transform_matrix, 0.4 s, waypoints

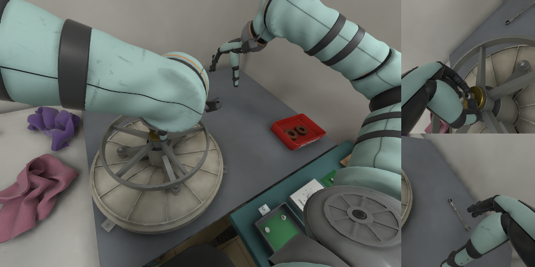R 511 -336 207, -1 0 -100, 99 17 -1, 81, tips 13 -11 103, 20 89 104, 6 89 105. L 423 -98 150, 1 0 -100, -98 -19 -1, 5, tips 14 -26 90, 15 -51 92, 6 -36 62. Base. Head -30 38. Camera 180 -46 435, 53 -39 -75, -48 -87 11
right matrix: -0.170 0.985 -0.006 0.511 0.985 0.170 -0.003 -0.336 -0.002 -0.006 -1.000 0.207; gripper: 0.081; thumb: 0.013 -0.011 0.103; index: 0.020 0.089 0.104; middle: 0.006 0.089 0.105
left matrix: 0.195 -0.981 0.006 0.423 -0.981 -0.195 -0.001 -0.098 0.002 -0.006 -1.000 0.150; gripper: 0.005; thumb: 0.014 -0.026 0.090; index: 0.015 -0.051 0.092; middle: 0.006 -0.036 0.062
base: 0.000 0.000 0.000
head: -0.517 0.666

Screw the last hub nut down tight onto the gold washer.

right matrix: -0.167 0.986 -0.003 0.512 0.986 0.167 -0.004 -0.335 -0.003 -0.003 -1.000 0.207; index: 0.020 0.089 0.105; middle: 0.006 0.090 0.105
left matrix: 0.234 -0.972 0.004 0.423 -0.972 -0.234 0.005 -0.097 -0.004 -0.005 -1.000 0.150; gripper: 0.001; thumb: 0.015 -0.029 0.089; index: 0.016 -0.045 0.089; middle: 0.006 -0.036 0.061
head: -0.519 0.665
